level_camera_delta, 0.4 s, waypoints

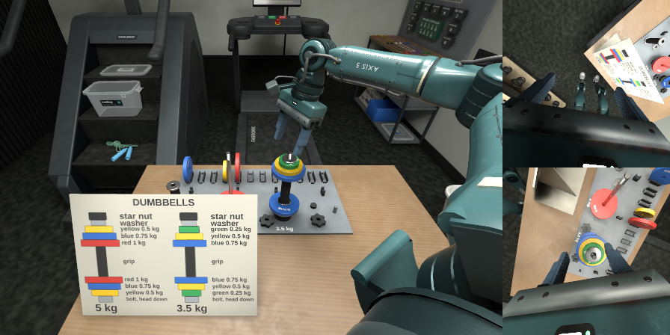R 93 342 526, -22 97 -6, -54 -7 84, 66. L -451 162 225, 0 100 0, 81 0 59, 110. Base. Head -36 39. Camera 658, 0 63 78, 100 0 0

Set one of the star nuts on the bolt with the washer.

R457541466518498463500 L500500500 B500500500
